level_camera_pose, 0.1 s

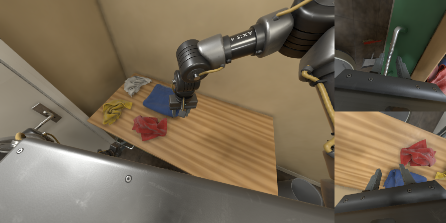R 63 457 292, 0 100 0, -100 0 -9, 51. L -317 818 250, 30 70 64, 30 -71 64, 33. Base. Head 12 56. Camera 1534, 0 83 56, 100 0 0
R516614323500600500400500491051 L421704312530570564530429564033 B500500500 E500500

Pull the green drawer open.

L421707314530571564530429564033 E500499
